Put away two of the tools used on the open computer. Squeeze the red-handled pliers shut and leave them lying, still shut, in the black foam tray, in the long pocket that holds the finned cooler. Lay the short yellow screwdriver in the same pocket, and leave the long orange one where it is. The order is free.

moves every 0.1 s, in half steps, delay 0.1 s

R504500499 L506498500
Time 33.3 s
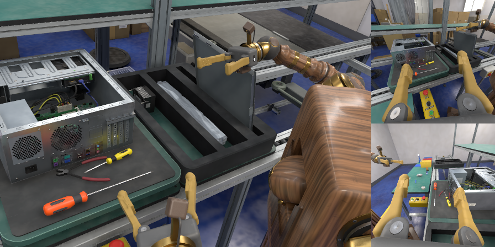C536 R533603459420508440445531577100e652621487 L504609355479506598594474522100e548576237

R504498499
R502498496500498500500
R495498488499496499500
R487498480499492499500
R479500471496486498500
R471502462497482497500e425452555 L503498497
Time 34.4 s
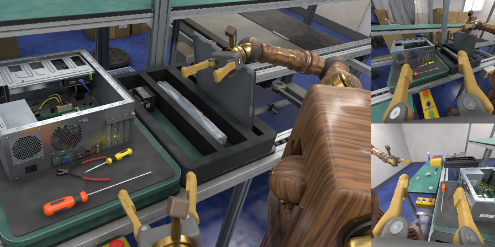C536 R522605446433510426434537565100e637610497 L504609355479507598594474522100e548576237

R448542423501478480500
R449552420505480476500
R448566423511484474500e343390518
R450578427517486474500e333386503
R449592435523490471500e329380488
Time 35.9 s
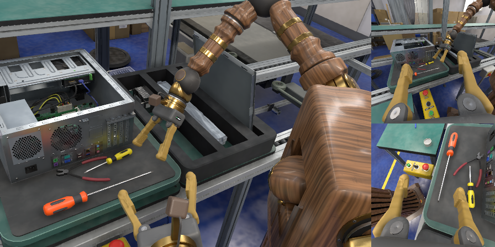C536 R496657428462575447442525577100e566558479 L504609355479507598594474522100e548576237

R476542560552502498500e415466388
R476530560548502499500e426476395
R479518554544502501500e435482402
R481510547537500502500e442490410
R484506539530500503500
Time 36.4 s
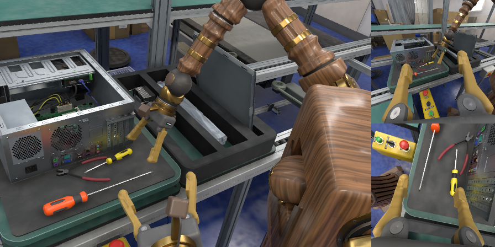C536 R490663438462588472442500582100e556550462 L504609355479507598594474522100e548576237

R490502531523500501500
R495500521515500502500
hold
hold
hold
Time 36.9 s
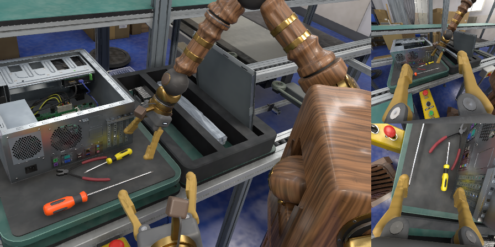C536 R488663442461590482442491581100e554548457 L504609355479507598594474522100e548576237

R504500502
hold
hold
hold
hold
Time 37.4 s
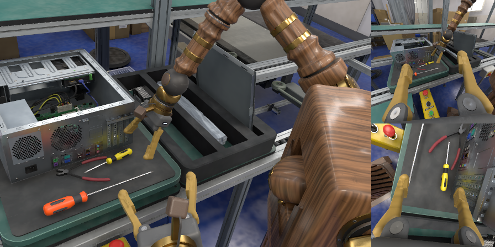C536 R488663442461590482442491581100e554548457 L504609355479507598594474522100e548576237

R507498502
hold
hold
hold
hold
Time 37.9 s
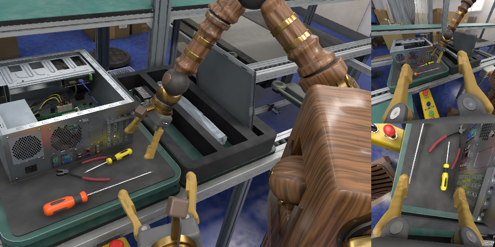C536 R489663443461590482442491581100e554548457 L504609355479507598594474522100e548576237

R495512507500502500460
R482524513500502500460
R467544520500500500460
R454558523500500500463
R454564520
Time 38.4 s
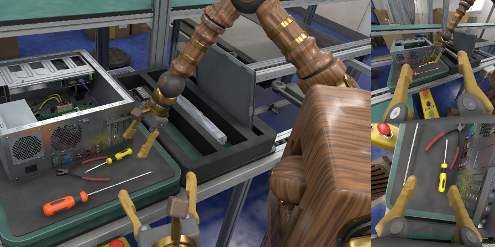C536 R484669445461590482442491581058e550554457 L504609355479507598594474522100e548576237

R458562514
R470552506
R480540502
R489530499
R494520500
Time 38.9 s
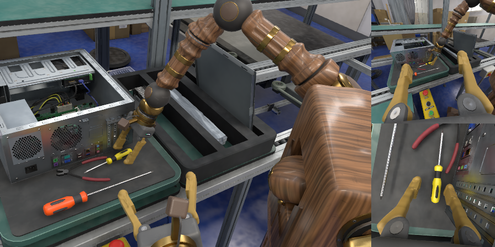C536 R478678446461590482442492581053e545563457 L504609355479507598594474522100e548576237

R499512499
hold
hold
R504500502500500500460
R504500502500500500460
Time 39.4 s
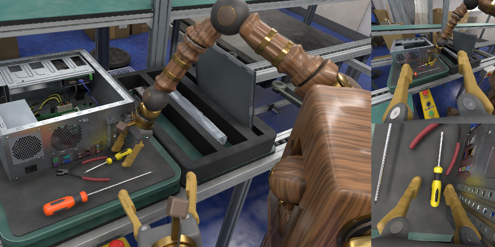C536 R477680446461590482442491581052e543565457 L504609355479507598594474522100e548576237

R504500502500500500460
R506500500500500500461
hold
hold
hold
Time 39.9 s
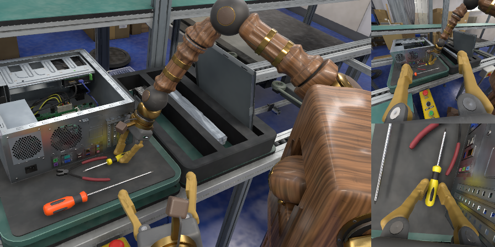C536 R477680446461590482442492581020e543566457 L504609355479507598594474522100e548576237

hold
R510478496500502500500
R516458491500504500500
R530436491500516500500
R546432494500528500500
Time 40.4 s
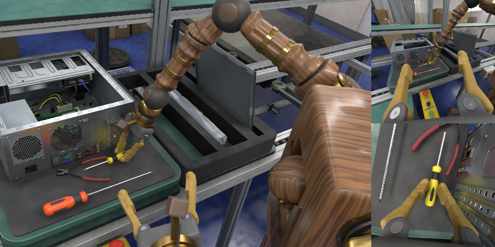C536 R478676445461590482443492582020e545561456 L504609356479506598594474522100e548576237

R566444502500540500500
R580462511500548500500
R590480518500550500500
R592492521501552499500
R592500521501550499500
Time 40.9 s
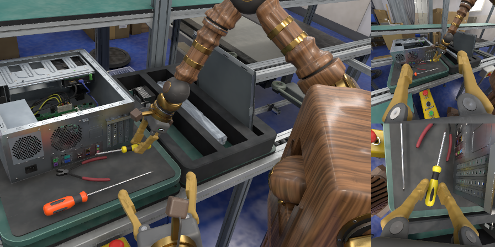C536 R491668447457590494470491595020e555552462 L504609355479506598594474522100e548576237

R590504521500552497500
R587504524500550500500
R585504528500550500500
R581502532501550499500
R576502539501552499500
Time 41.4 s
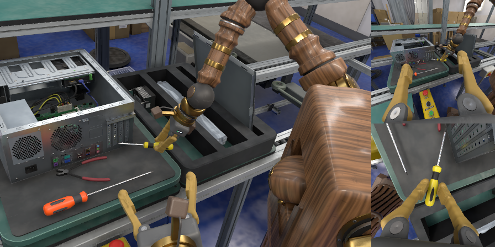C536 R507668451457590509503492600020e563553473 L504609356479507598594474522100e548576237

R569502549501552499500
R562502557501552499500
R552502566500550500500
R542502573500550500500
R529502579500552500500e497504500
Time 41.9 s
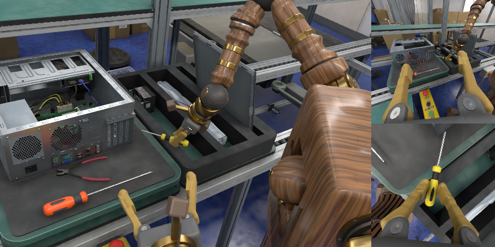C536 R518669462463590522536492593020e570555480 L504609355479507598594474522100e548576237

R517500584501552499500e488500492
R509500587501552499500
R502500588501552499500
R499506591501550499500
R496512593501550499500
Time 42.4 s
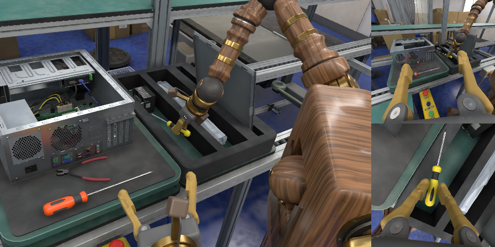C536 R519669479473590533565492575020e572555481 L504609355479507598594474522100e548576237

R494526592500550500500
R490542590500548500500
R489568586501536501500
R486588580
R487596566
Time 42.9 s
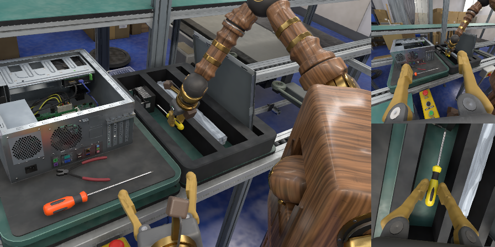C536 R516677494484591539583491555020e568560482 L504609355479507598594474522100e548576237

R489590553
R493574536
R497556527
R501538513
R504524507
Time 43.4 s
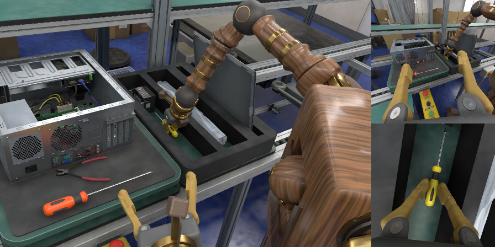C536 R513693504484590540584491553020e562576484 L504609355479507598594474522100e548576237

R506514503500500500500
R507506499
hold
hold
hold
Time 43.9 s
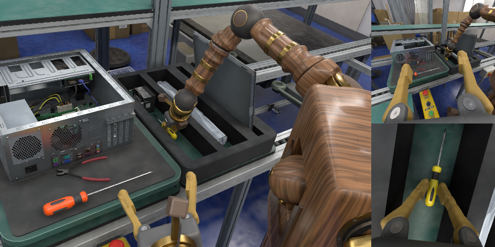C536 R513695504484590540584491553020e561577484 L504609355479507598594474522100e548576237

hold
hold
hold
hold
hold
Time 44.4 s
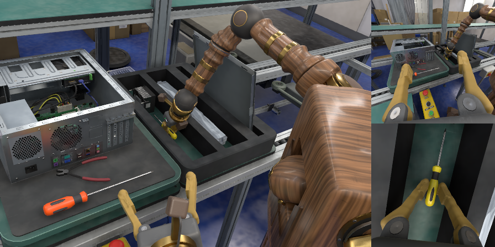C536 R513695504484590540584491553020e561577484 L504609355479507598594474522100e548576237

R506498497501500499516
hold
hold
hold
hold
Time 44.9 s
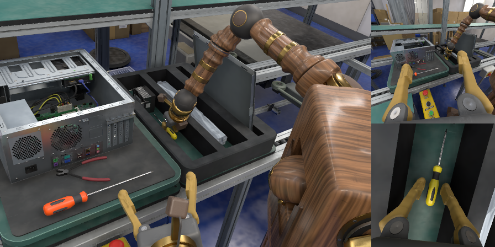C536 R513695504484590540584491553036e561577484 L504609355479507598594474522100e548576237

hold
R510478493
R514456482
R518426470
R523404457500496500500e512432481
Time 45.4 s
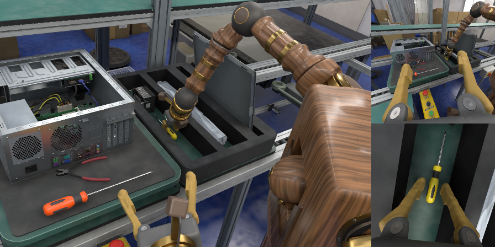C536 R514690502484590540584491553036e563573484 L504609356479506598594474522100e548576237

R520392441499488501500e518420475
R516390426500478503500
R504406404500470503500
R491426386500466503500
R475454374499462501500
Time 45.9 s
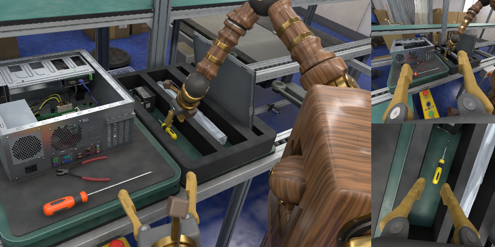C536 R515671487477590537576493565036e570557481 L504609355479506598594474522100e548576237

R461478368497460503495
R448492369497458503500
R434498371497456506490
R424498375497454506500
R416498379497454506495
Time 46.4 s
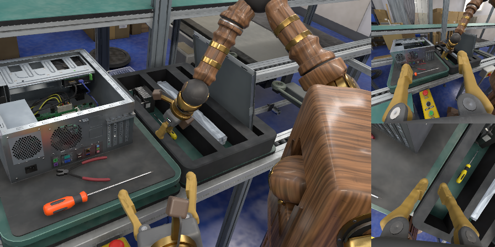C536 R505668465467590529558495581024e563555474 L504609355479507598594474522100e548576237

R412496385497456506500e420518418
R406496388496456504500e423518416
R405494392496458504500
R403494394497458503500
R404494395498462504500
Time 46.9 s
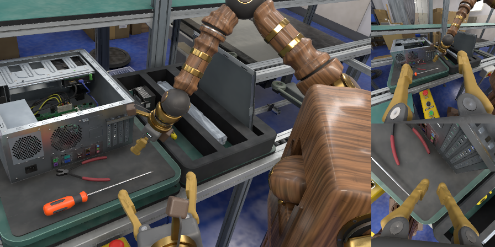C536 R485668441458590515530498595019e549556458 L504609355479507598594474522100e548576237

R403496396497464506500
R404500406497474506500
R409506421498482504500
R423514448
R441522470
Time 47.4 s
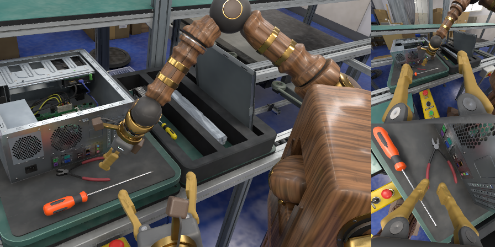C536 R466668424455589506513499599019e540562445 L504609355479507598594474522100e548576237

R465520491
hold
hold
hold
hold
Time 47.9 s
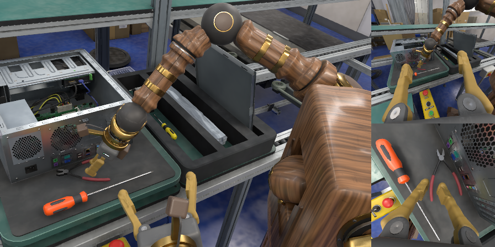C536 R461671423454589506512500599019e537567443 L504609355479507598594474522100e548576237

hold
hold
R496512498
R484528501
R479544500
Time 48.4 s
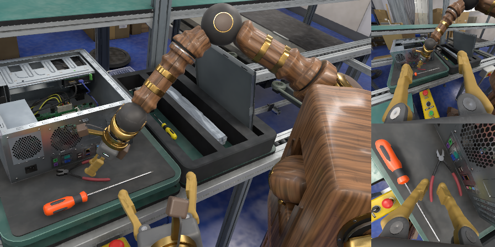C536 R459672423454589506513500599019e536568443 L504609355479507598594474522100e548576237

R477550502
R484542501
R493532498
R503518489
R511510479
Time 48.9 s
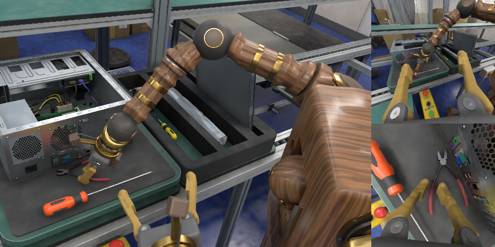C536 R455680423454589506513500599019e533577442 L504609355479507598594474522100e548576237

R517502468
R523500463
R523498463
R520496468
R514486479
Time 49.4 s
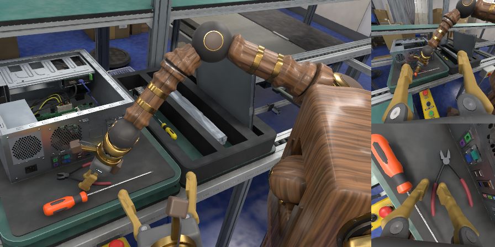C536 R458681417454589506513500599020e533575438 L504609355479507598594474522100e548576237

R509476492
R504470507499492501500
R502472520499484501519
R499478528499474501500
R497486530500466500540
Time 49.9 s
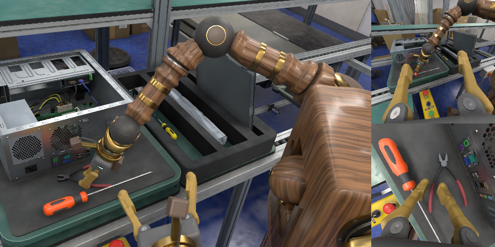C536 R457676419454589503506500600031e534573442 L504609355479507598594474522100e548576237

R496490528501460501539
R496492525501460501540
R497492524500464503522
R500494521500470500500
R502494514500478500500
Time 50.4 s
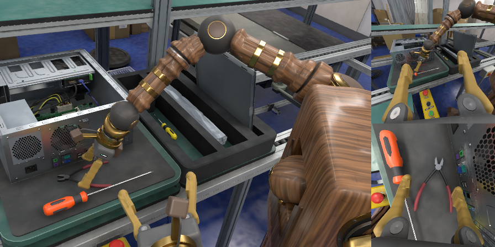C536 R455675424454589492482500598091e537577454 L504609355479507598594474522100e548576237

hold
hold
hold
hold
hold
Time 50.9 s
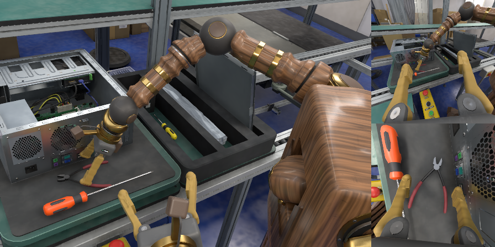C536 R455675425455589489476500597091e538579457 L504609355479507598594474522100e548576237

R503512497500496503500
R501526499500492503500
R501534499
R503530500
R506518497
